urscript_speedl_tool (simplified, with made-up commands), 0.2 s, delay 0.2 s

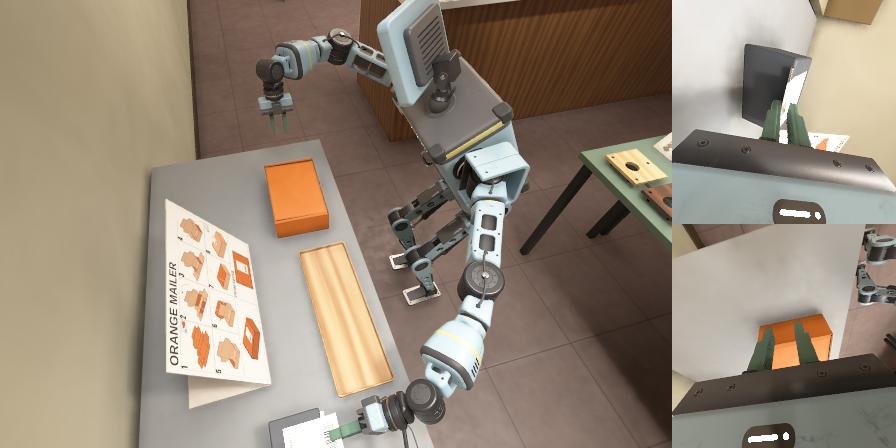R -197 848 1067, 7 97 -24, 97 -1 25, 28. L 8 913 113, -89 38 -24, -37 -92 -10, 11. Base. Camera 1000, 0 80 60, 100 -1 0

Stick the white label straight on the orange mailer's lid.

right: speedl(in_tool([0.000, 0.000, 0.000, 0.00, 0.00, 0.00]), a=5)
right: rq_move(190)
left: speedl(in_tool([0.001, 0.003, -0.001, 0.00, 0.00, 0.00]), a=5)
left: rq_move(255)
set_base([0.000, 0.000, 0.00])
